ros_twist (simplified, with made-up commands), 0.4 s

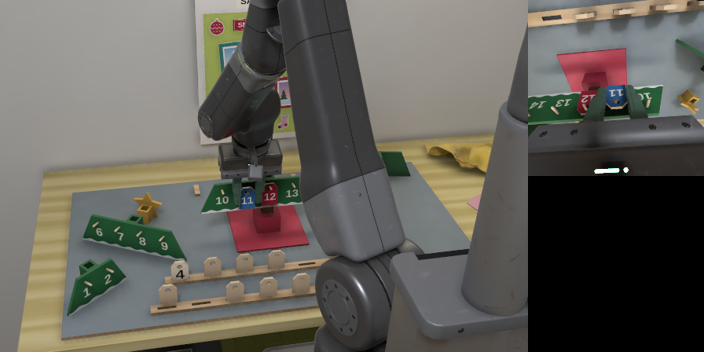R 515 85 120, 21 0 -98, 0 100 0, 30. Base. Camera -545 274 838, 83 -17 -53, -19 -98 1

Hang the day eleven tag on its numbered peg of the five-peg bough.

twist: {linear: {x: 0.027, y: -0.001, z: -0.008}, angular: {x: 0.00, y: 0.01, z: 0.00}}
gripper: {position: 0.045}
cmd_vel: {linear: {x: 0.000, y: 0.000}, angular: {z: 0.000}}
